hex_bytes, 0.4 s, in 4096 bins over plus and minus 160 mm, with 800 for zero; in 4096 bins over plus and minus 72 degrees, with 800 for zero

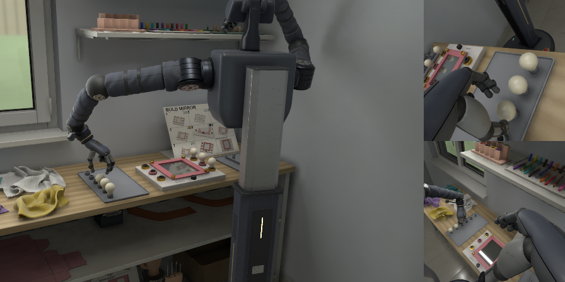R 102 44 1817, -26 87 -42, -85 0 52, 96, tips 15 -12 123, 21 106 124, 4 106 125, -13 107 122, -28 104 102. L -449 656 1700, 0 100 0, -100 0 4, 48, tips 15 -15 124, 24 -78 125, 6 -78 125, -10 -40 66, -21 -39 59. Base. Camera 1503, 1 28 96, 100 -5 0

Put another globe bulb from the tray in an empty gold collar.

8008008008008008000008008008008008008008008008008008008008008008007ED82492980080080085A7F97E77FF7FA81D7FF800819800800800800800800800800800800
